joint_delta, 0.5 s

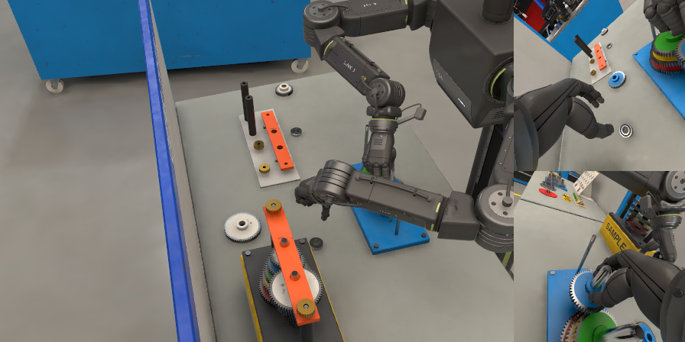R joints 89 12 -99 120 50 -53 78, 340 158 124, -16 22 -96, 65 75 7, 25, tips 10 20 104, 20 58 106, 4 58 106, -9 36 47, -18 35 43. L joints 77 55 -79 96 108 -63 -43, 519 188 119, -1 0 -100, -22 97 0, 40, tips 12 -13 104, 20 -65 105, 6 -65 106, -9 -34 55, -18 -33 50. Torso joints 714. Base. Camera 756 980 1047, -10 -71 -70, -97 21 -8

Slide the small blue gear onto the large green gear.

R589593546514663516397515t502492500i500508499m501508500r500499505l500499505 L478339476396456534494499t500500500i500500500m500499500r500500500l500500500 T498 B500500500
